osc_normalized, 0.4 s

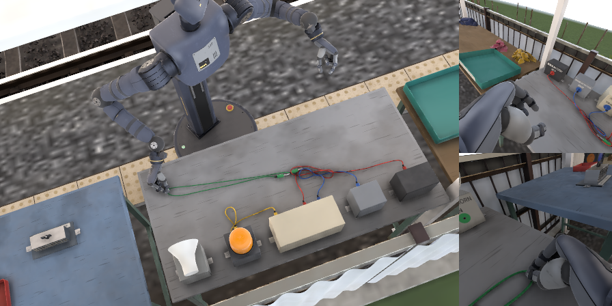R 317 -493 13, 69 2 -72, 2 -100 0, 0, tips 17 39 125, 17 48 125, 7 45 63, -10 43 56, -22 42 51. L 478 345 263, 44 -60 -67, -81 -58 0, 13, tips 15 -27 124, 15 -67 125, 7 -44 74, -10 -40 66, -21 -39 60. Base. Camera 1123 -605 1930, -35 21 -91, 67 74 -9

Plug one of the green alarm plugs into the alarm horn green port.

[-0.073, -0.130, 0.000, 0.006, -0.001, -0.011, 1.00, 0.000, 0.000, 0.000, 0.000, 0.000, 0.000, 0.000, 0.000, 0.000, 0.000, 0.000, 0.000, 0.000, 0.000, 0.000, 0.000, 0.000, 0.000, 0.000, 0.000, 0.000, 0.73, 0.000, 0.000, 0.000, 0.000, 0.000, 0.000, 0.000, 0.000, 0.000, 0.000, 0.000, 0.000, 0.000, 0.000, 0.000, 0.000, 0.000, 0.000]
